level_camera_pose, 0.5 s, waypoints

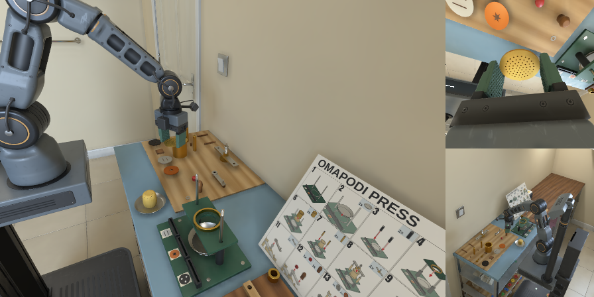R -153 371 701, 0 100 1, 87 1 -50, 59. Base. Camera 557, 2 49 87, 100 -5 0
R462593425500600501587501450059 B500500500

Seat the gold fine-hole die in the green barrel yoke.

R485582381500600500559500420050
